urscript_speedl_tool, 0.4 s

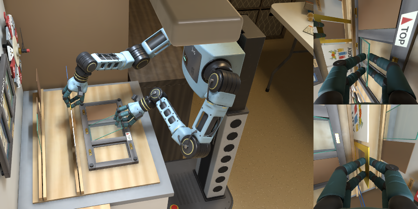R -311 1080 1240, -36 93 -9, -90 -37 -23, 0, tips 19 -6 130, 19 9 131, -19 9 131, -19 -6 131. L -104 1163 1220, -81 56 -19, 53 83 17, 0, tips 19 10 129, 19 -6 129, -19 -7 129, -19 8 129. Base. Camera 1233, 4 65 76, 100 -6 0

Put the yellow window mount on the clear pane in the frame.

speedl(in_tool([0.000, 0.000, 0.000, 0.00, 0.00, 0.00]), a=5) # right
rq_move(255) # right
set_thumb([0.000, 0.000, 0.000]) # right
set_index([0.000, 0.000, 0.000]) # right
set_middle([0.000, 0.000, 0.000]) # right
set_ring([0.000, 0.000, 0.000]) # right
speedl(in_tool([-0.001, 0.002, 0.007, -0.27, -0.02, 0.04]), a=5) # left
rq_move(199) # left
set_thumb([0.000, 0.033, 0.003]) # left
set_index([0.000, -0.039, 0.003]) # left
set_middle([0.000, -0.039, 0.004]) # left
set_ring([0.000, 0.043, 0.004]) # left
set_base([0.000, 0.000, 0.000])
